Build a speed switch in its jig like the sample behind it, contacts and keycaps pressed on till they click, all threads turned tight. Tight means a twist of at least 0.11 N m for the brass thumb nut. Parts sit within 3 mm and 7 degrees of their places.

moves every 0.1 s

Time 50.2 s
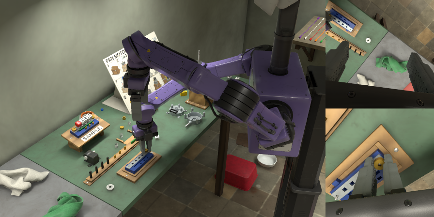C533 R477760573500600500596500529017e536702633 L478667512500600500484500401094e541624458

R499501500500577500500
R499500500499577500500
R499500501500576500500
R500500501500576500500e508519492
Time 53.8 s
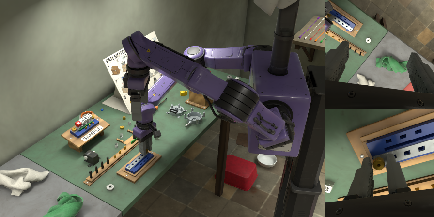C533 R477760573499600500441500419025e531682634 L478667512500600500484500401094e541624458

R500500500500448500500
R500500500500476500476
R500500500500516500500
R501500500500547500500e502509503
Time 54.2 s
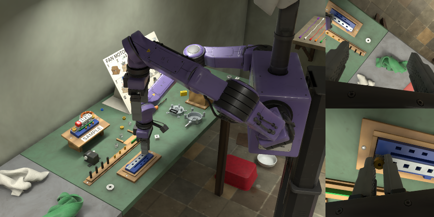C533 R477760573500600500476500403017e531680633 L478667512500600500484500401094e541624458

R500500501500568499500
R500500500500575500500
R500500500500576500500
R500500500500576500500
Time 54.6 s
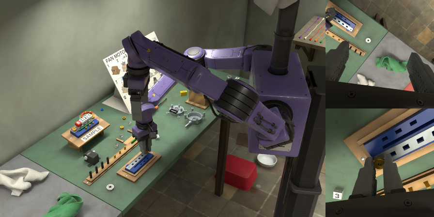C533 R477760573500600500413500451017e531684634 L478667512500600500484500401094e541624458

R500500499500576500500
R500500499500577500500e504514503
R500500499500577500500
R499500499500577500500
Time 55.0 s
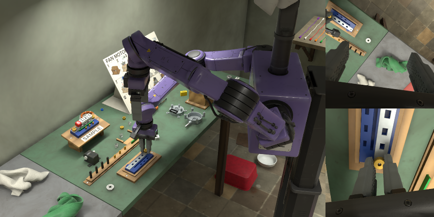C533 R477760573500600500404500527017e532688634 L478667512500600500484500401094e541624458

R499500499500576500500
R498500499500576501500
R498500500500576501500
R498500500500577501500e505517500
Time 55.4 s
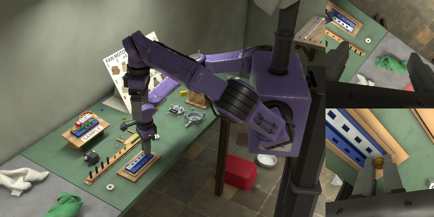C533 R478760573501600500461500592017e533692634 L479667512500600500484500401094e541624458

R498500500500577501500
R498500501500577501500
R498500501500576500500
R498500501500576500500
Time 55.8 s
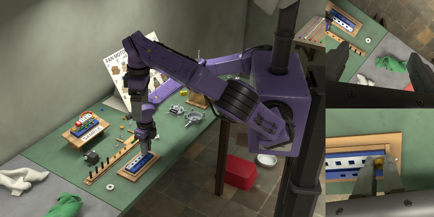C533 R478760573500600500548500588017e535697634 L478667512500600500484500401094e541624458

R499500501500576500500
R499500501501577500500
R499501501500577500500
R499501500500577500500e507519493
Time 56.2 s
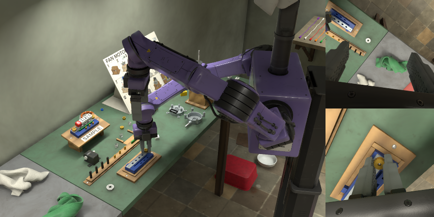C533 R477760573500600500600500506017e536702633 L478667512500600500484500401094e541624458

R499500500500576501500
R499500500500576500500
R500500501500576500500
R500500501500572500500
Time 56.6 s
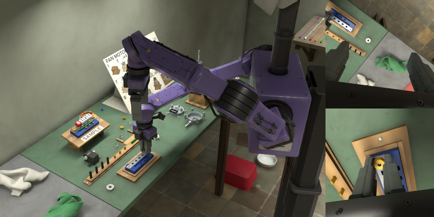C533 R477760573500600500575500434017e539708630 L478667512500600500484500401094e541624458

R500500501500552500500
R500500500500528500500
hold
hold
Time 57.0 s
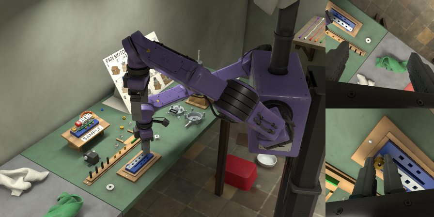C533 R477760573500600500527500404016e540711629 L478667512500600500484500401094e541624458

hold
R500500500500476500510
R500500500500453500508
R500500500500434500500
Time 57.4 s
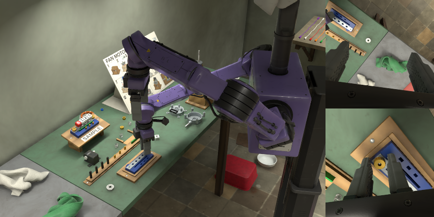C533 R477760573500600500547500412026e539710630 L478667512500600500484500401094e541624458

R501500500500430500500
R500499501500429500500
R500499500500429500500e495487506
R500499500500429500500
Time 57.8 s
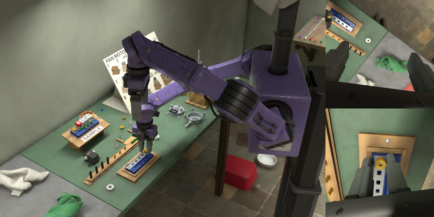C533 R477760573500600500594500465024e537704632 L478667512500600500484500401094e541624458

R501500500500428500500
R500500500500428500500
R500500500500428500500
R500500500500429500500
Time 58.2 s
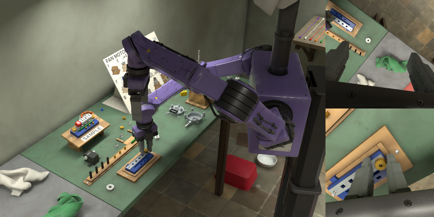C533 R477760573500600500583500556024e535699634 L478667512500600500484500401094e541624458

R500499500500429500500
R500499500500429500500
R500500500500429500500e497488501
R500500501500429500500
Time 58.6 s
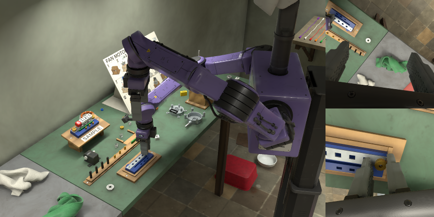C533 R477760573500600500514500599024e534694634 L478667512500600500484500401094e541624458

R500500501500428500500
R500500500500428500500
R501500500500428500500
R500500500500429500500
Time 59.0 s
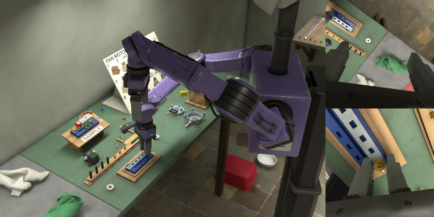C533 R477760573500600500436500576024e533689634 L478667512500600500484500401094e541624458

R500499500500429500500e498491500
R500499500500429500500
R500500500500428500500
R500500500500428500500
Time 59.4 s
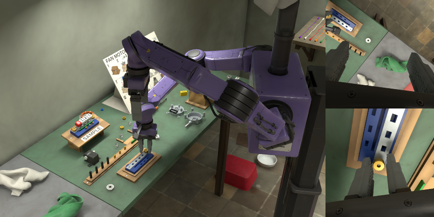C533 R477760573500600500400500503024e532686634 L478667512500600500484500401094e541624458

R500500500500432500500
R500499500500452500500
R501500500500479500476
R500500500500516500500
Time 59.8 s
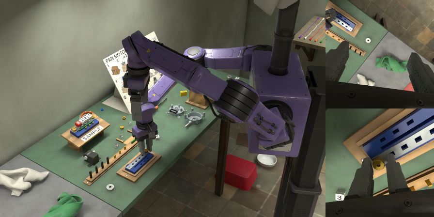C533 R477760573500600500417500445017e531683634 L478667512500600500484500401094e541624458

R500500500500546500500
R500500500500566499500e503512502
R500500500500574500500
R500500500500575500500
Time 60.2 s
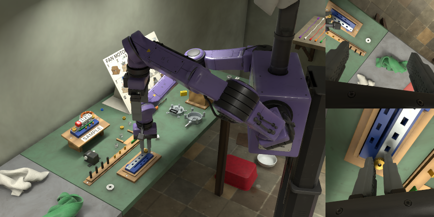C533 R477760573500600500400500505017e532686634 L478667512500600500484500401094e541624458

R499500500500575500500
R499500500500575500500
R499500500500575500500
R499500500500575501500e504515501
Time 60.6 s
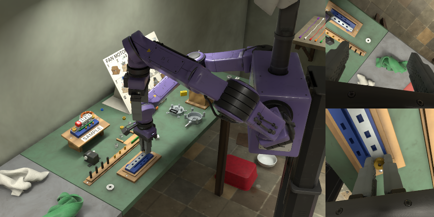C533 R477760573500600500440500580017e533690634 L478667512500600500484500401094e541624458

R499500500500575501500
R499500500500575501500
R499500501500575500500
R499500501500575500500
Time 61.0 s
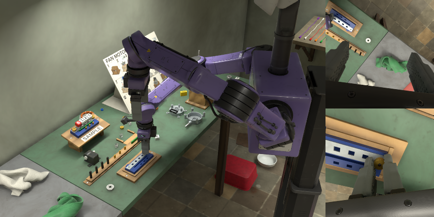C533 R477760573500600500512500599017e534695634 L478667512500600500484500401094e541624458

R499500501500575500500
R499500501500575500500e505518497
R499500500500575500500
R500500500500575500500
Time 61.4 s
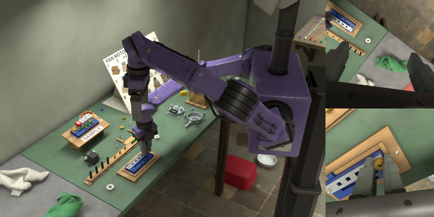C533 R477760573500600500589500545017e535700634 L478667512500600500484500401094e541624458

R500501500500571500500
R500500500500551500500
R500500499500527500500
hold
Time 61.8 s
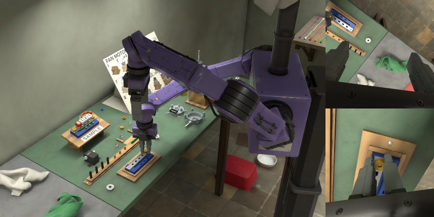C533 R477760573500600500599500483017e537704633 L478667512500600500484500401094e541624458

R499500500
hold
R499500500500502500500
R499500500500512501500
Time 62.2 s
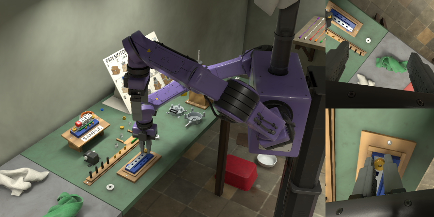C533 R477760573500600500598500478017e537704632 L478667512500600500484500401094e541624458

R499500500500521501500
R499500500500520501500
R499500500500512500500
hold
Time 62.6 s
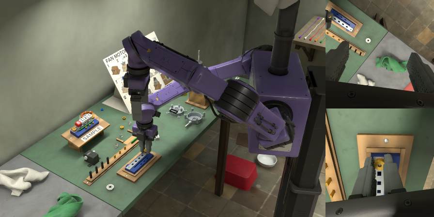C533 R477760573500600500592500460017e537705632 L478667512500600500484500401094e541624458

hold
hold
R499500500500510500500
R499500500500519500500
R499500500500526500500
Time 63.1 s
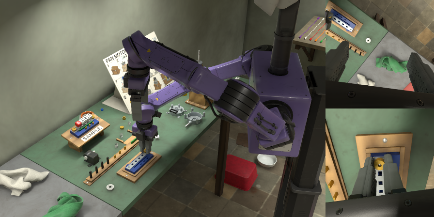C533 R477760573500600500587500451017e537706632 L478667512500600500484500401094e541624458

R499500501500528501500
R499500501500528501500
R500500501500528500500
R500500501500529500500
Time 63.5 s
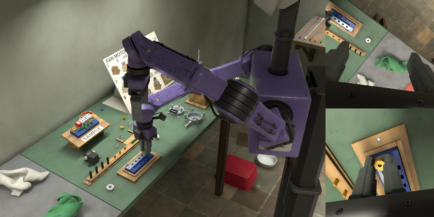C533 R477760573500600500570500429017e538708631 L478667512500600500484500401094e541624458

R499500500500529500500
R499500500501529500500
R500500500501527500500
R500500501500519500500
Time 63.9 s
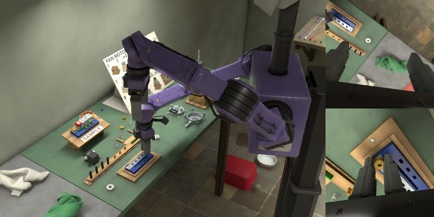C533 R477760573500600500539500408017e539710630 L478667512500600500484500401094e541624458

R500500501500510500500
hold
hold
hold
